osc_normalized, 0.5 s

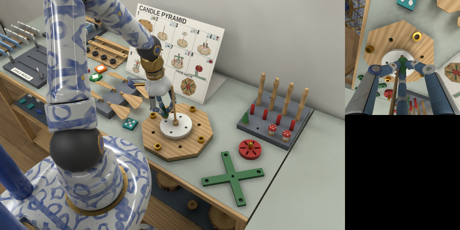R 435 85 107, 1 -10 -100, 100 0 1, 10, tips 0 -13 146, 13 7 146, -10 6 147. Base. Camera -122 -447 879, 52 46 -72, 60 -80 -8

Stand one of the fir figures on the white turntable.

[0.023, 0.008, -0.129, 0.000, 0.000, 0.000, 1.00, 0.000, 0.000, 0.000, 0.000, 0.000, 0.000, 0.000, 0.000, 0.000, 0.000, 0.000, 0.000]
